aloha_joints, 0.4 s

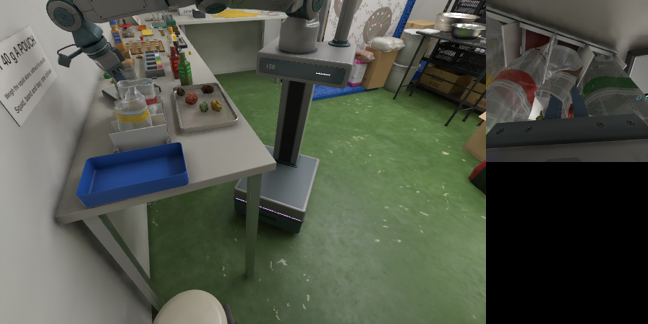R joints 23 81 -62 40 52 95 146, 546 -425 942, -29 12 -95, -40 -92 0, 16. Torso joints 603. Base. Camera 1029 191 1236, -69 -30 -66, -40 92 0
[0.396, 1.410, -1.085, 0.691, 0.908, 1.665, 2.555, 0.14, 0.603, 0.000, 0.000, 0.000]

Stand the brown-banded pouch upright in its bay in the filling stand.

[0.241, 1.275, -1.097, 1.092, 0.948, 1.444, 2.382, 0.14, 0.603, 0.000, 0.000, 0.000]
